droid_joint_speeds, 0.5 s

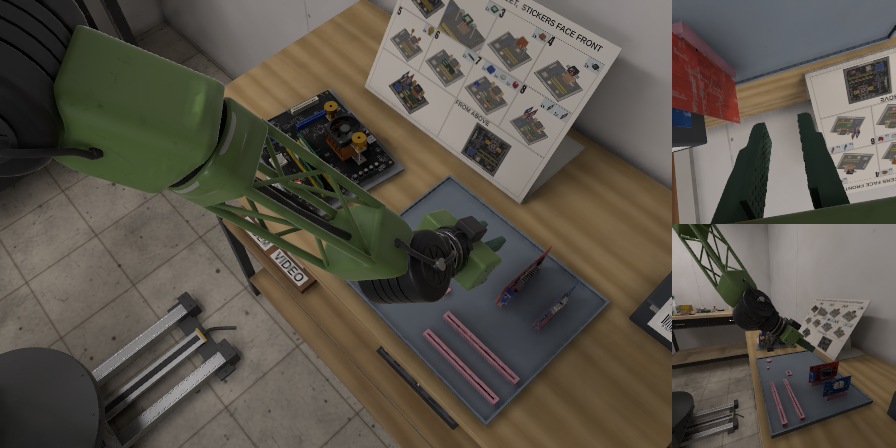R joints 13 64 79 -75 -32 48, 1162 -132 109, 72 36 -59, -43 90 3, 26. Torso joints 806. Base. Camera 879 -512 850, 6 53 -84, 97 -23 -8

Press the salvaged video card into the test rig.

[0.07, 0.15, -0.39, -0.27, -0.10, 0.28, 0.75, 0.000, 0.000, 0.000, 0.000]
